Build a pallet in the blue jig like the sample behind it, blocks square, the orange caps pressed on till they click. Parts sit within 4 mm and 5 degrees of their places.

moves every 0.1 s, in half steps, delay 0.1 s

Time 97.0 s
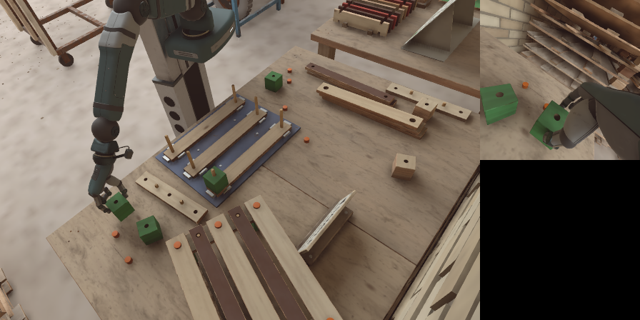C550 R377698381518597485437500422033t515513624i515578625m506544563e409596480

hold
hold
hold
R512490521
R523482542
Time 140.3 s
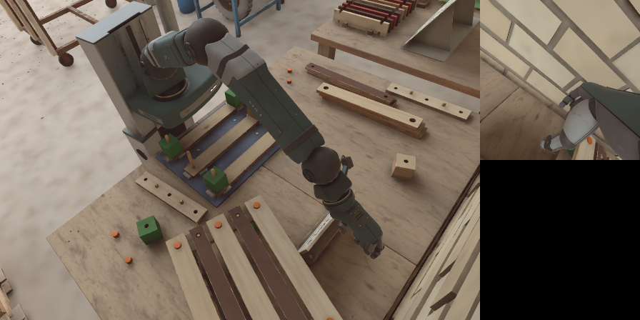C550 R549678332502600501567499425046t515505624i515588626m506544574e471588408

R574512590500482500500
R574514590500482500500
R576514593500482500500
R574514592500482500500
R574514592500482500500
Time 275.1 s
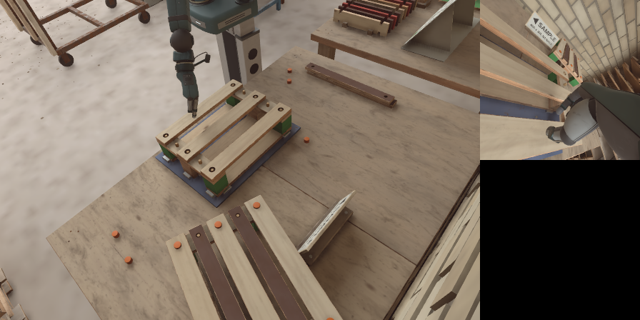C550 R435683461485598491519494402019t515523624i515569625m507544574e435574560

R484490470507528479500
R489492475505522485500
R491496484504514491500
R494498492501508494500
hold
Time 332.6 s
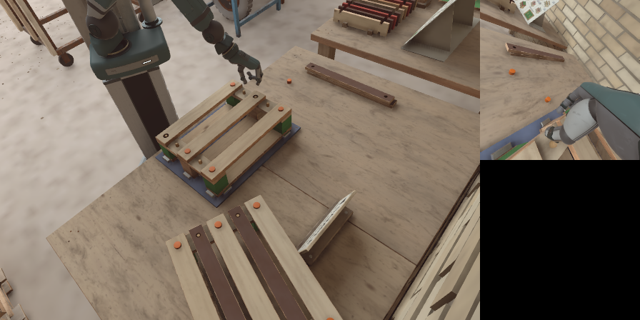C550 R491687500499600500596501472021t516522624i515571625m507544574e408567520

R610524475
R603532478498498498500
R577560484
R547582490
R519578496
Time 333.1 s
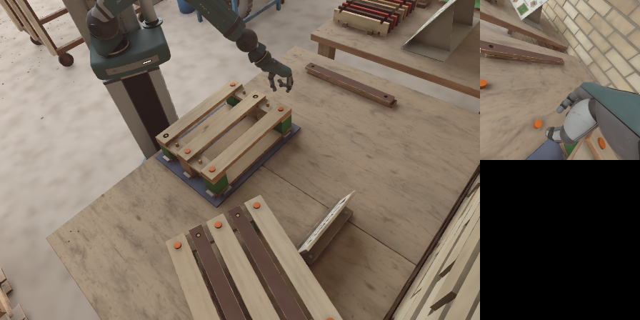C550 R517696495499600500596501473021t515522624i515572625m507544574e424586517

R504558499
R500530502
R500512500
R500500500
R498500500500500500500
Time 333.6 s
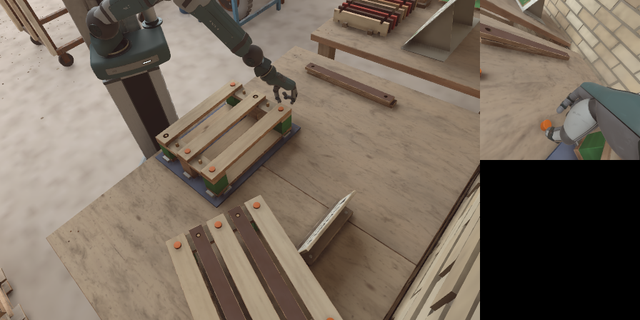C550 R520709494500600500596500473021t515522624i515572625m507544574e429596515

R498502500
R496518501
R494532501
R496536501
R498528500
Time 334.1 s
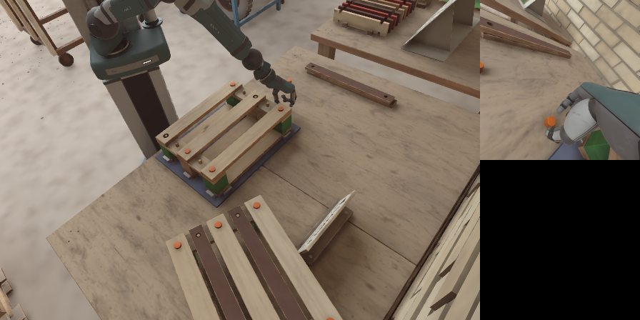C550 R519713494500600500596500473021t515522624i515572625m507544574e430598515

R498516500
hold
R500500500
Rt500505500i500496500
hold
Rt500505500i500496500
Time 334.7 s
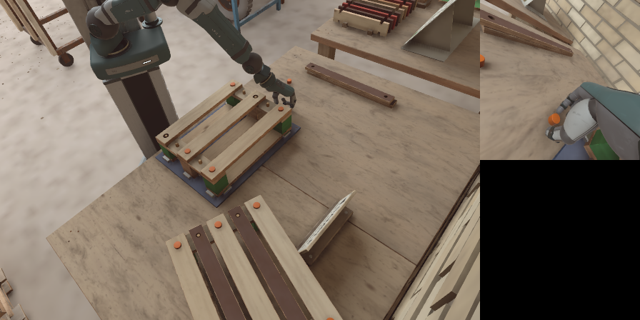C550 R519717494500600500596500473018t516524624i515570625m507544574e431600515

Rt500504500i500496500
Rt500504500i500496500
Rt500504500i500496500
Rt500504500i500495500
Rt499504500i500495500
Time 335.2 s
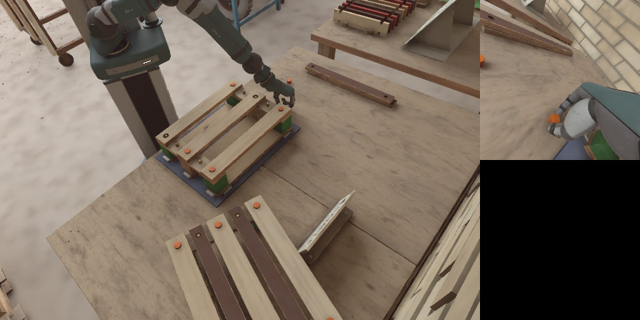C550 R519716494500600500596500473009t516530624i516564625m507544574e431600515

Rt499500500i500499500
Rt500506498i501494498m500500499
Rt501512496i501489496m500500497
Rt502516495i502486495
Rm500500497
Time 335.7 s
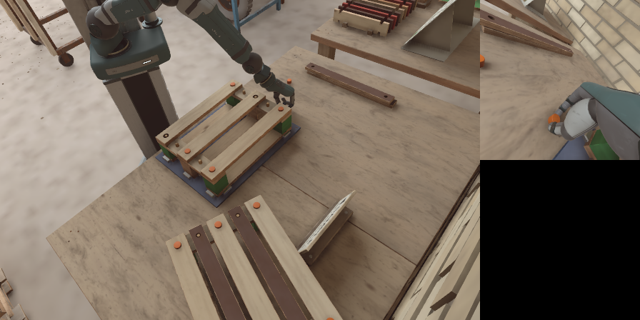C550 R519716494500600500596500473006t515532624i515562625m507544572e431600515

Rt501516495i502486495m500500497
Rm500500497
Rm500500497
hold
R500498500t502515495m500500497
R500488500
R500476500
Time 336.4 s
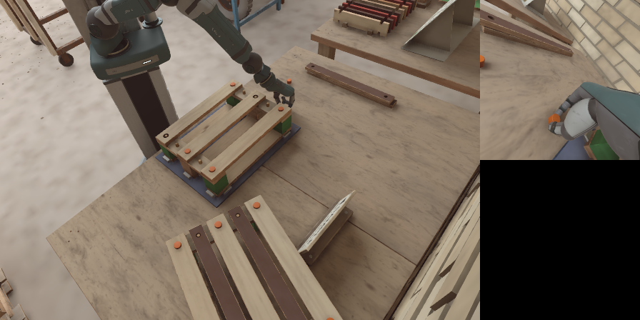C550 R519716494500600500596500473005t515532624i515562625m507544566e431600515

R500462500m500500497
R500456500
R500456500
R500466500
R500480500
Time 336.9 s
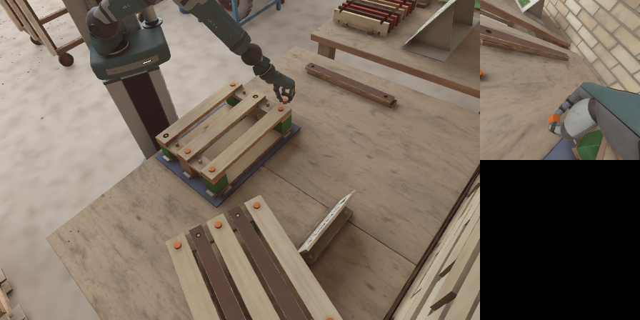C550 R519706494500600500596500473005t515533624i515562625m507544563e429594515

hold
hold
hold
R500480500
R500458500
R498432500
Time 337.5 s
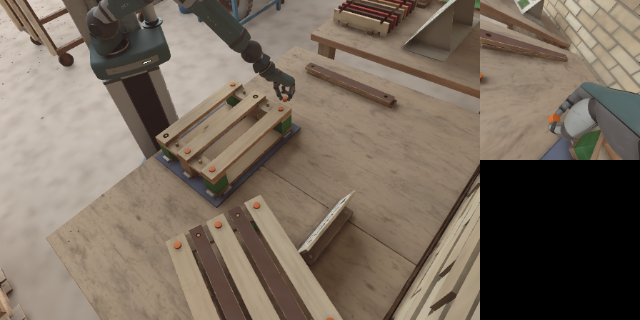C550 R519704494500600500596500473005t515533624i515562625m507544563e427592516

R494416499
R477412493500502500500
R456424486500504500500
R429454478500508500500
R412486472502510502500
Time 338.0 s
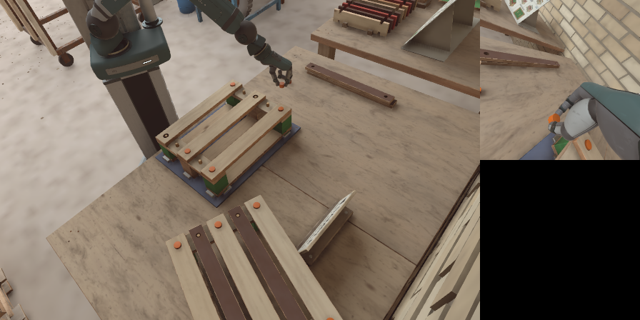C550 R515684493501600500596499472005t515533624i515562625m507544563e419578517

R408506471502510502500
R414512473500510500500
R433512479500508500500
R454508486500506502500
R477504491
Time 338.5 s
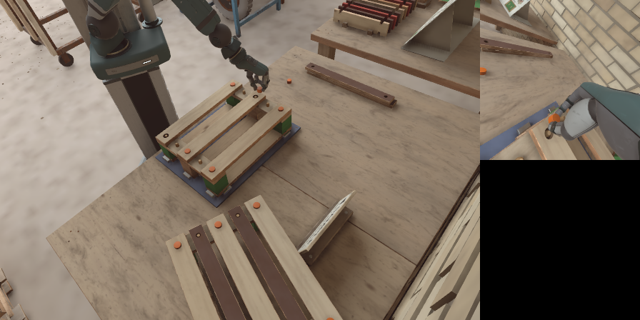C550 R494684486501600500593499464005t515533624i515562625m507544563e408568515

R491502496
hold
hold
hold
R498508498
R499514496
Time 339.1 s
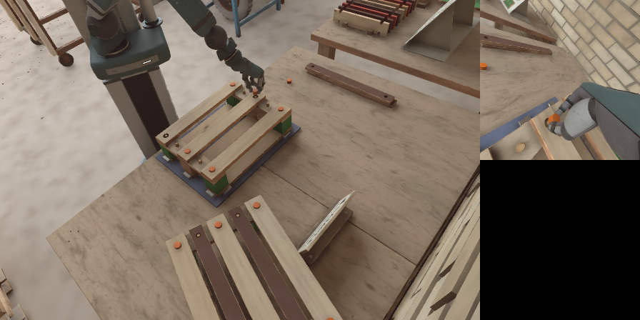C550 R491685485500600500593500463005t515533624i515562625m507544563e407567515

R498516498
R500514498
R500512500
R500510500t501511497i502489497m500501500
Rt500504499i500496499m500501500
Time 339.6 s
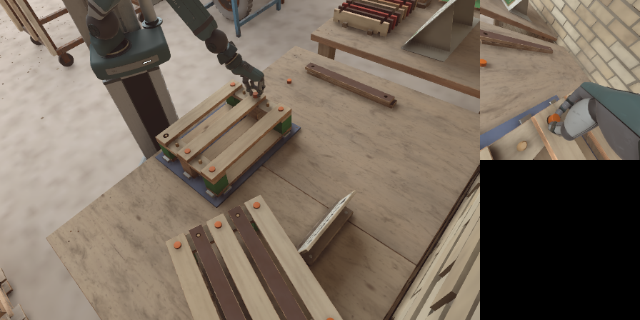C550 R491688485500600500593500463005t515533624i515562625m507544563e409569514

Rt500499500i500501500m500499500
Rt500497500i500503500m500499500
Rt500497500i500504500
hold
Rt500498500
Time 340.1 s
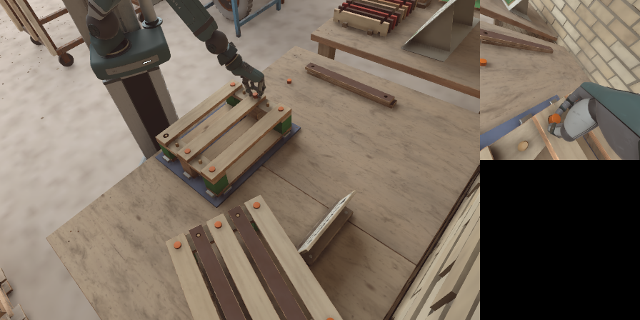C550 R491689485500600500593500463009t515530624i515564625m507544563e409569514

hold
R500498500i500501500
R500490500
R500482500t500499500m500500502
R500484500m500500506
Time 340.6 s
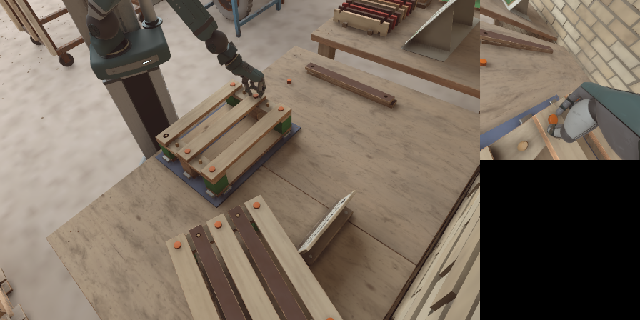C550 R491688485500600500593500463012t515528624i515566625m507544563e409569514

Rt500499500m500499507
Rt500499500m499499507
Rm499500502
R500500498m500500502
R512498492m500500502
